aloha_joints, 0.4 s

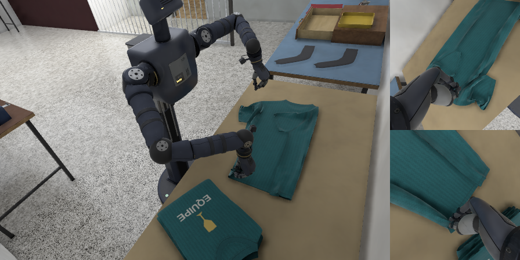R joints 63 32 -81 86 68 -83 47, 489 -140 60, -61 -7 -79, 78 9 -61, 0, tips 15 38 125, 21 52 126, 4 52 126, -12 47 122, -28 49 109. L joints 27 87 -37 137 69 -72 44, 348 316 187, -33 5 -94, -93 12 33, 0, tips 15 -47 121, 23 -53 126, 4 -47 124, -13 -51 122, -28 -53 109. Torso joints 754. Base. Camera 858 -744 942, -52 54 -66, 79 59 -15
[0.464, 1.517, -0.637, 2.386, 1.201, -1.263, 0.761, 0.00, 0.015, -0.047, 0.121, 0.023, -0.053, 0.126, 0.004, -0.047, 0.124, -0.013, -0.051, 0.122, -0.028, -0.053, 0.109, 1.103, 0.564, -1.420, 1.499, 1.195, -1.451, 0.814, 0.00, 0.015, 0.038, 0.125, 0.021, 0.052, 0.126, 0.004, 0.052, 0.126, -0.012, 0.047, 0.122, -0.028, 0.049, 0.109, 0.754, 0.000, 0.000, 0.000]

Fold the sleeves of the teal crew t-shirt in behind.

[0.445, 1.517, -0.653, 2.383, 1.173, -1.240, 0.766, 0.58, 0.013, -0.006, 0.123, 0.024, -0.084, 0.128, 0.002, -0.086, 0.126, -0.013, -0.081, 0.122, -0.028, -0.084, 0.110, 1.103, 0.563, -1.420, 1.498, 1.195, -1.451, 0.814, 0.00, 0.022, 0.086, 0.097, 0.018, 0.025, 0.112, 0.005, 0.038, 0.118, -0.012, 0.048, 0.122, -0.028, 0.049, 0.109, 0.754, 0.000, 0.000, 0.000]
